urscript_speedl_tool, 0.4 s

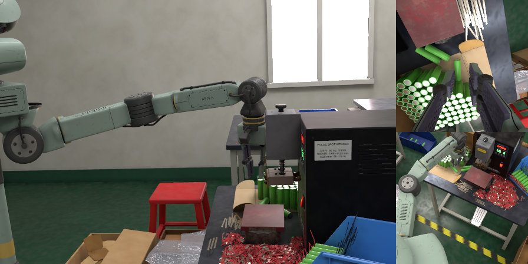R 147 405 1306, 1 100 8, -88 -3 47, 24. Camera 529, -1 21 98, 100 6 0

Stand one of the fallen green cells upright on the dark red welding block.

speedl(in_tool([-0.040, -0.020, 0.019, 0.00, 0.01, -0.01]), a=5)
rq_move(205)
